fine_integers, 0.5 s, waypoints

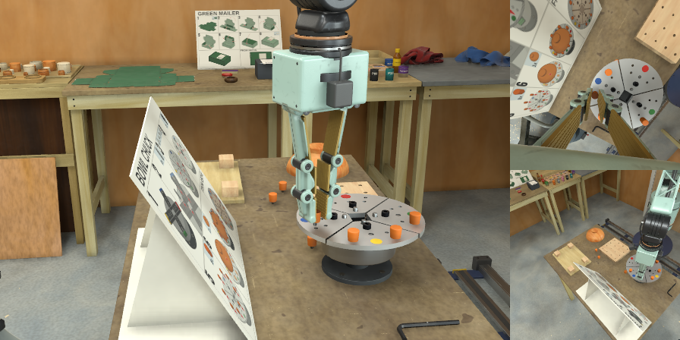R 925 393 136, 0 0 -100, -93 -37 0, 16. Base. Camera 1117 1251 507, -11 -94 -34, -99 11 -1
92525,39288,13600,-26018,17585,-39,1606,0,0,0

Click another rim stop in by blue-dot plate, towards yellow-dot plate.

92432,39347,12785,-26020,17585,-40,0,-5,2,-3
